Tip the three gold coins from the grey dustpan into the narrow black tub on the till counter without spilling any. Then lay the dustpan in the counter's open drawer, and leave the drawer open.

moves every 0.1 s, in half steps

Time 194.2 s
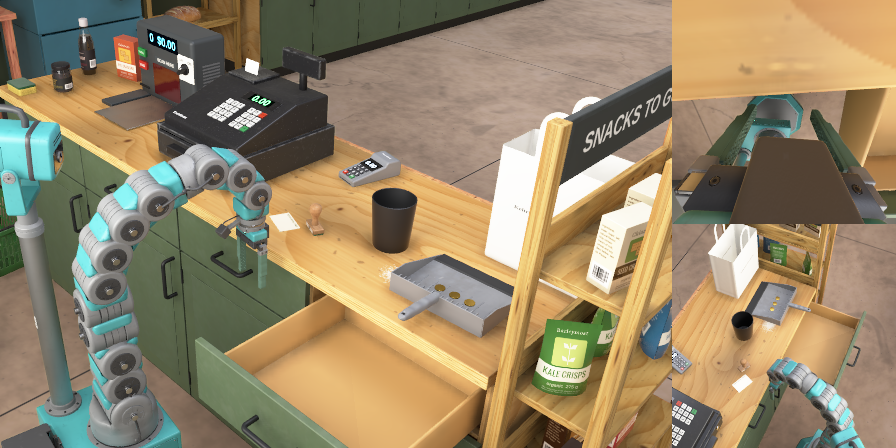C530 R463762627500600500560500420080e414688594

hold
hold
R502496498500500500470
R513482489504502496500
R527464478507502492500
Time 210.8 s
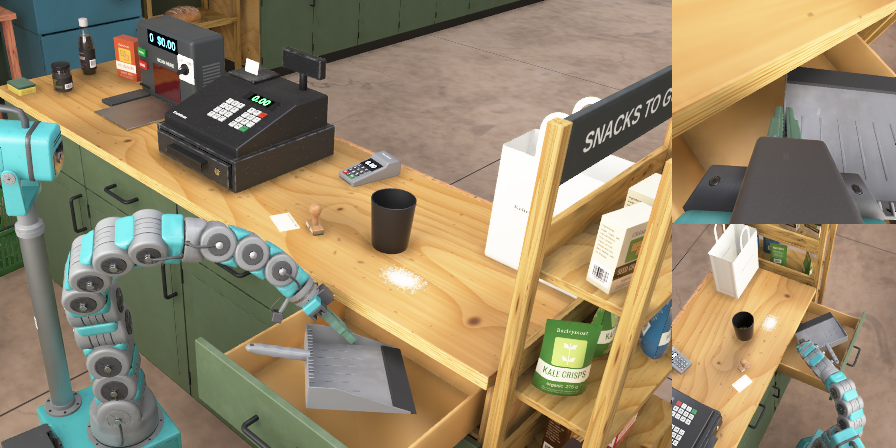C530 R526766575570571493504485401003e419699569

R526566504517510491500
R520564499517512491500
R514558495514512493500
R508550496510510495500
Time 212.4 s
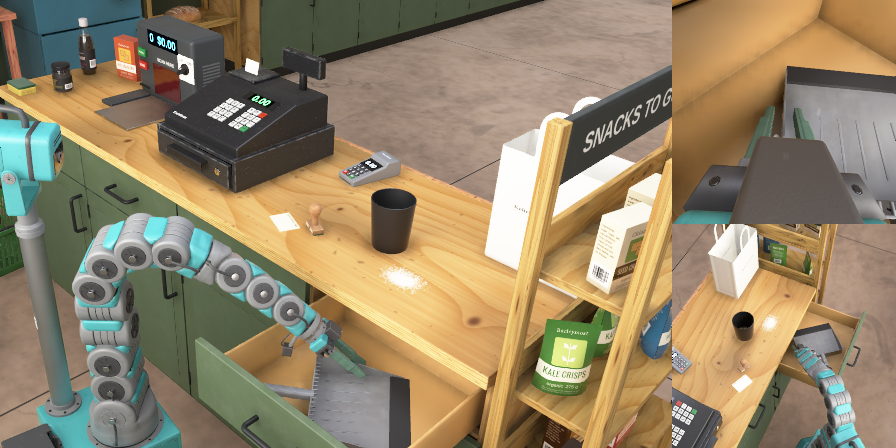C530 R532787575574567495493500400028e429706576

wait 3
R500500502
hold
hold
R498500500
hold
R498496498
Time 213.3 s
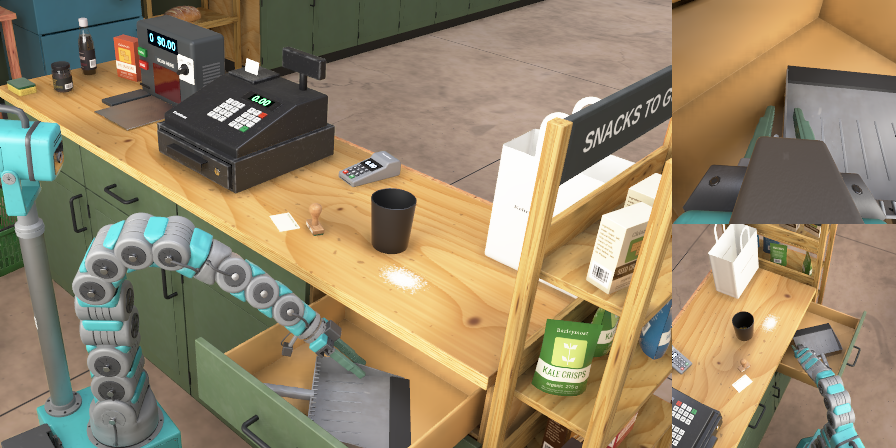C530 R532787575574567495493500400028e429706577

R492480497
R486460495
R479442489
R475432482e453482459
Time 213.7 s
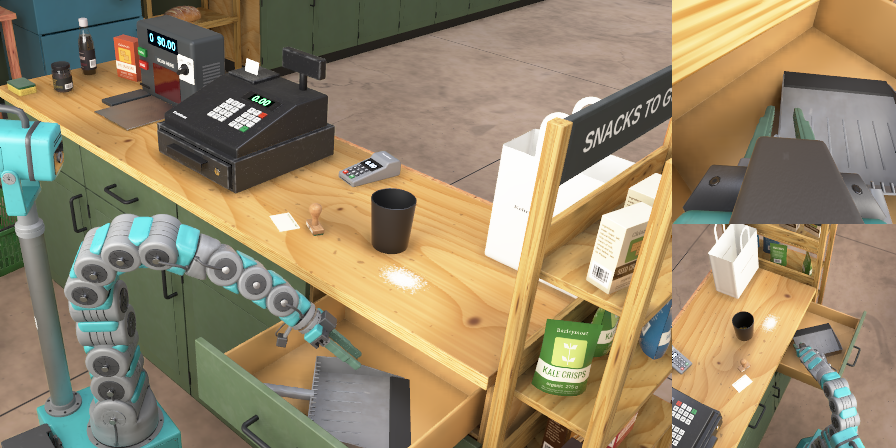C530 R528777573574567495493500400028e423704573

R474424476e449484455
R472426474e451484459
R470434476
R473442480
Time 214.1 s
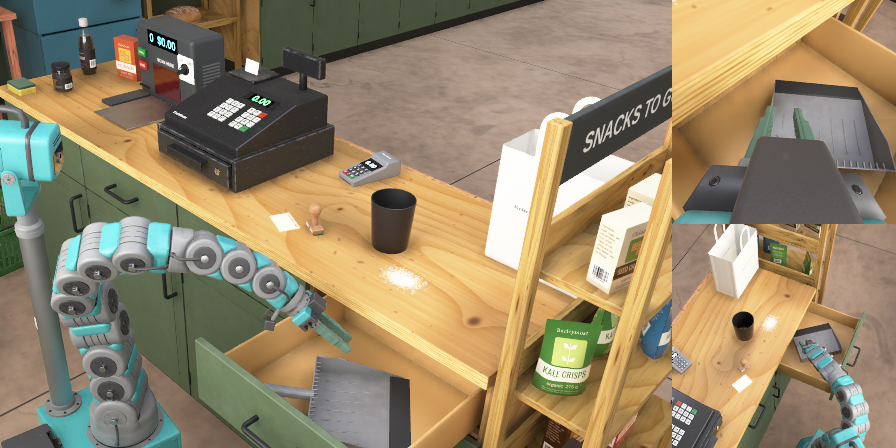C530 R521762568574567495493500400028e412700564

R479454483
R485468489
R492486495
hold
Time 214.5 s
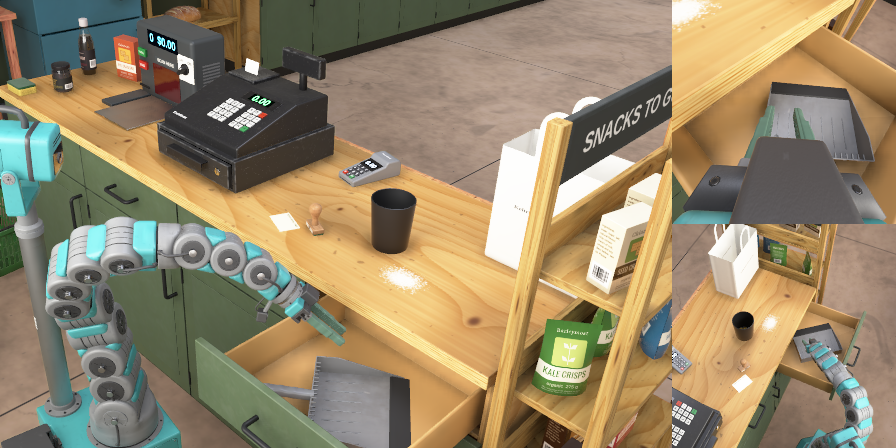C530 R518756566574567495493500400028e407699561

hold
hold
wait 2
R502500502
hold
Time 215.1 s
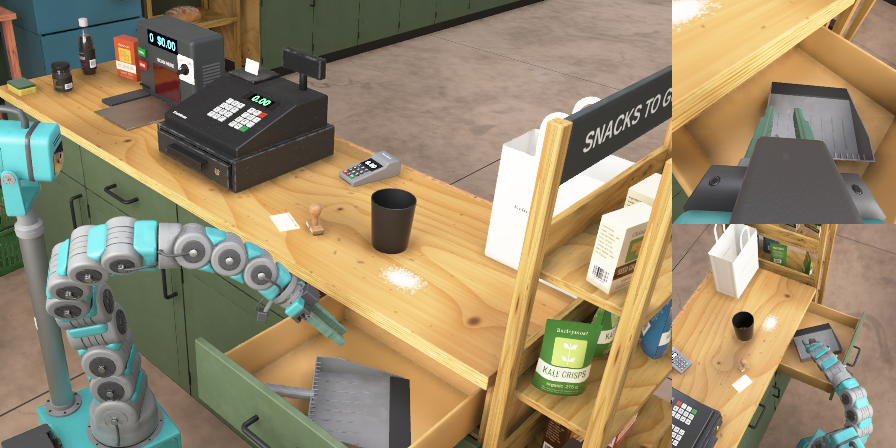C530 R519756566574567495493500400028e407699561

hold
hold
hold
hold
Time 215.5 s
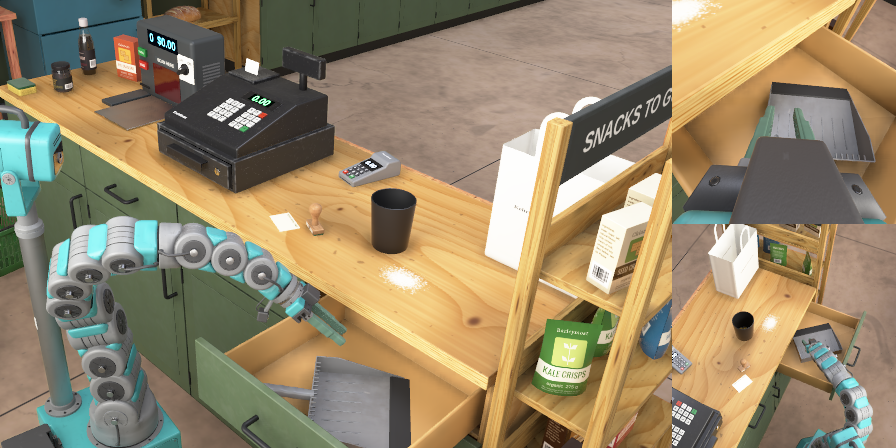C530 R519756566574567495493500400028e407699561

hold
hold
hold
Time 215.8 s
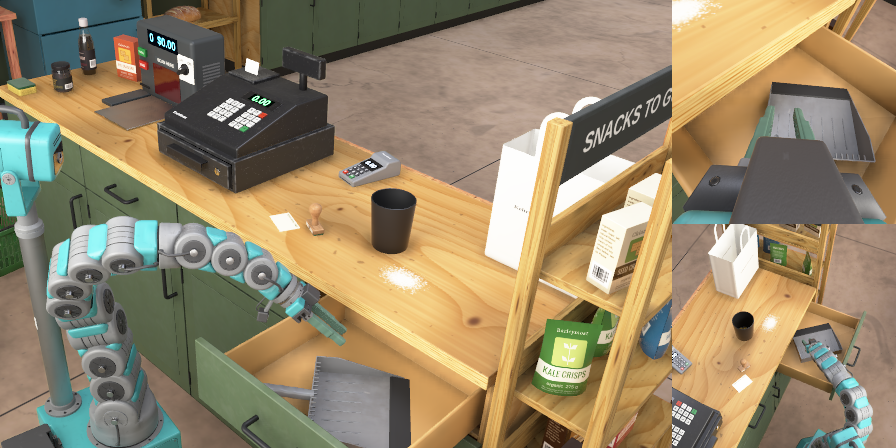C530 R519756566574567495493500400028e407699561

hold
hold
hold
hold
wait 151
done
